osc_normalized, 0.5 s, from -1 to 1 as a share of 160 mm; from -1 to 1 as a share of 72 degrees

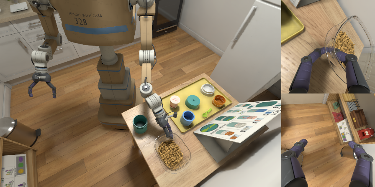R 380 -340 137, 61 -13 -78, 19 -93 31, 106, tips 0 -62 146, 0 61 147. L 553 457 53, 53 48 -69, 83 -16 53, 0, tips 0 6 145, 0 -7 146. Base. Camera 797 317 805, -57 -6 -82, -8 100 -2

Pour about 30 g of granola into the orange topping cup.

[0.000, 0.000, 0.000, 0.000, 0.000, 0.000, -0.68, 0.000, 0.000, 0.000, 0.000, 0.000, 0.000, -0.002, 0.002, 0.008, 0.000, 0.000, 0.000, 1.00, 0.000, 0.004, 0.009, 0.000, 0.000, 0.000, 0.000, 0.000, 0.000]
